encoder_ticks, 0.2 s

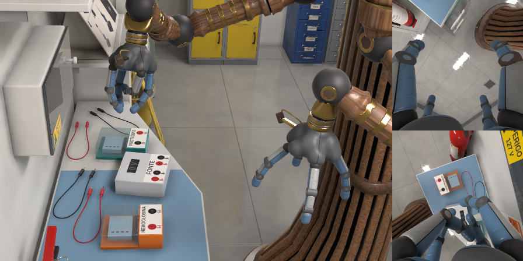R joints 14 66 -57 94 59 -104 140, 740 73 376, 20 24 -95, 26 -95 -19, 0, tips 0 34 122, 20 0 179, 0 45 179, -20 0 179. L joints -76 -63 103 144 82 -113 106, 372 455 317, 9 -5 -99, -31 -95 2, 195, tips 0 110 179, 110 0 179, 0 -110 179, -110 0 179. Torso joints 484. Base. Camera 927 1428 1127, -24 -82 -52, -97 26 3
2209,2802,1401,3121,2725,866,3636,0,0,34,122,20,0,179,0,45,179,-20,0,179,1186,1333,3215,3685,2982,762,3259,195,0,110,179,110,0,179,0,-110,179,-110,0,179,484,0,0,2048

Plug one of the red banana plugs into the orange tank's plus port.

2163,2746,1485,3041,2604,864,3617,0,0,35,121,20,0,179,0,45,179,-20,0,179,1186,1334,3215,3686,2982,762,3258,195,0,110,179,110,0,179,0,-110,179,-110,0,179,485,0,0,2048
